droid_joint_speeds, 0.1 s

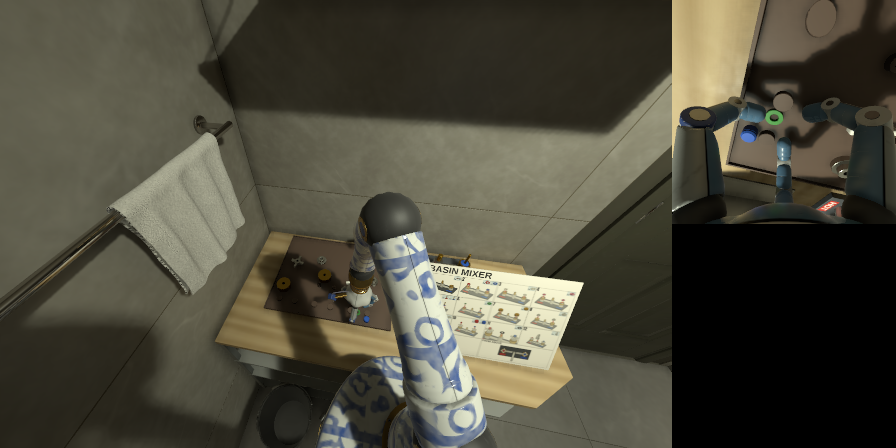R joints -29 47 -6 118 17 16 17, 412 161 19, -1 0 -100, 99 -14 -1, 44, tips 0 -30 133, 26 15 132, -26 15 133. Torso joints 528. Base. Camera 21 166 834, 70 13 -71, 18 -98 0

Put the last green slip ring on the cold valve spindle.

[0.00, 0.07, 0.02, -0.03, 0.01, -0.05, 0.00, 0.69, 0.000, 0.000, 0.000, 0.000, 0.000, 0.000, 0.000, 0.000, 0.000, 0.000, 0.000, 0.000, 0.00]
